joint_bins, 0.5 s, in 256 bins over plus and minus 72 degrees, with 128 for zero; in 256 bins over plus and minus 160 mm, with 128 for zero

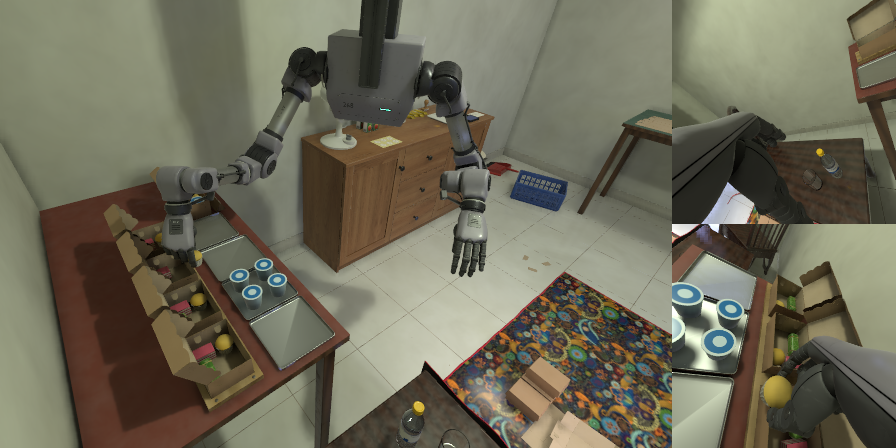R joints 33 16 77 24 -89 -28, 590 -380 920, -20 -14 -97, 88 41 -24, 22, tips 15 20 124, 23 72 126, 5 43 70, -11 40 63, -27 38 57. L joints -16 28 133 13 -67 20, 419 341 956, 18 0 -98, -98 0 -18, 96, tips 15 12 123, 26 -105 124, 5 -106 125, -16 -106 122, -40 -102 103. Torso joints 503. Base. Camera 1194 166 1583, -79 -18 -59, -25 97 5

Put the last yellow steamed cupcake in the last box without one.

130 141 116 141 135 119 19 128 128 128 128 128 128 128 128 128 128 128 128 128 128 128 128 128 128 128 128 128 255 128 128 128 128 128 128 128 128 128 128 128 128 128 128 128 128 128 128 128
